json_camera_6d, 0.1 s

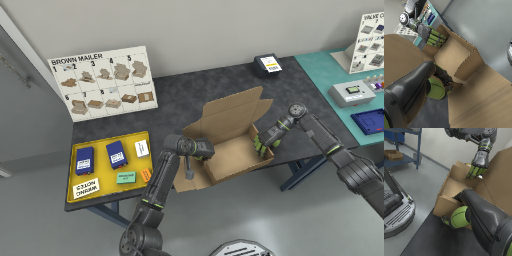R 313 115 901, -6 78 63, -93 18 -31, 8, tips 16 33 125, 21 55 126, 4 56 125, -12 56 122, -27 65 109. L 46 123 865, -4 40 92, -96 23 -14, 0, tips 16 -38 124, 24 -49 124, 7 -50 126, -10 -43 56, -22 -42 51. Base. Camera 848, -1 -54 -84
{"right": {"position": [0.313, 0.115, 0.901], "rotation": [0.355, 0.606, -0.712, -0.933, 0.178, -0.313], "gripper": 0.008, "thumb": [0.016, 0.033, 0.125], "index": [0.021, 0.055, 0.126], "middle": [0.004, 0.056, 0.125], "ring": [-0.012, 0.056, 0.122], "little": [-0.027, 0.065, 0.109]}, "left": {"position": [0.046, 0.123, 0.865], "rotation": [0.269, 0.887, -0.375, -0.962, 0.230, -0.145], "gripper": 0.000, "thumb": [0.016, -0.038, 0.124], "index": [0.024, -0.049, 0.124], "middle": [0.007, -0.050, 0.126], "ring": [-0.010, -0.043, 0.056], "little": [-0.022, -0.042, 0.051]}, "base": [0.000, 0.000, 0.000]}

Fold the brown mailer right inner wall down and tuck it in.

{"right": {"position": [0.316, 0.120, 0.908], "rotation": [0.344, 0.604, -0.719, -0.936, 0.165, -0.309], "gripper": 0.000, "thumb": [0.016, 0.042, 0.122], "index": [0.021, 0.054, 0.125], "middle": [0.004, 0.057, 0.125], "ring": [-0.012, 0.052, 0.122], "little": [-0.027, 0.065, 0.109]}, "left": {"position": [0.044, 0.123, 0.866], "rotation": [0.271, 0.886, -0.375, -0.962, 0.231, -0.148], "gripper": 0.000, "thumb": [0.021, -0.076, 0.103], "index": [0.017, -0.027, 0.111], "middle": [0.004, -0.032, 0.114], "ring": [-0.010, -0.043, 0.056], "little": [-0.021, -0.041, 0.051]}, "base": [0.000, 0.000, 0.000]}
